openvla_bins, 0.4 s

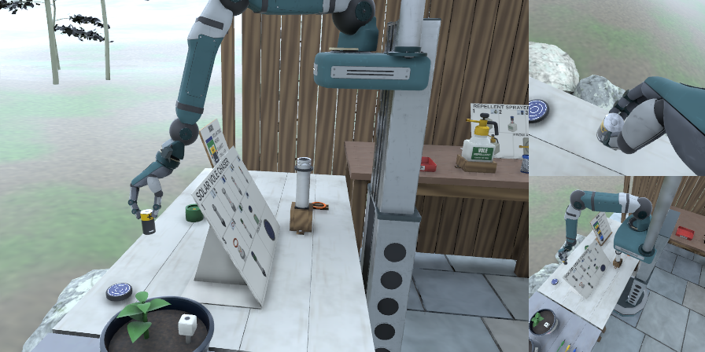R -308 98 1053, 7 100 -6, -96 9 26, 26, tips 15 26 124, 21 67 125, 4 68 125. Base. Camera 561, 1 -95 -31

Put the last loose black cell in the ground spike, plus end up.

128 122 126 128 128 128 30 128 128 128 128 128 128 128 128 128 128 128 128
